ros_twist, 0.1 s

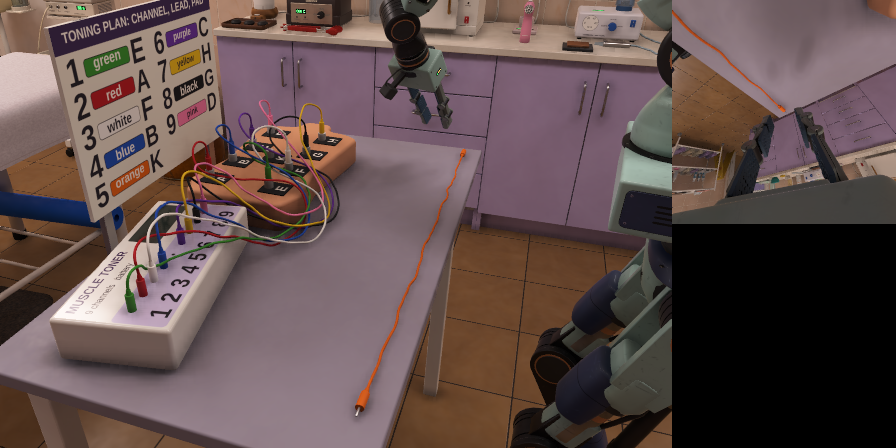R 475 -229 131, -13 -57 -81, 98 -21 0, 40. Base. Camera 133 965 549, 38 -78 -49, -90 -44 -1

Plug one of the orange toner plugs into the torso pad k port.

twist: {linear: {x: -0.079, y: -0.081, z: -0.108}, angular: {x: -0.50, y: 0.03, z: 0.52}}
gripper: {position: 0.040}
cmd_vel: {linear: {x: 0.000, y: 0.000}, angular: {z: 0.00}}
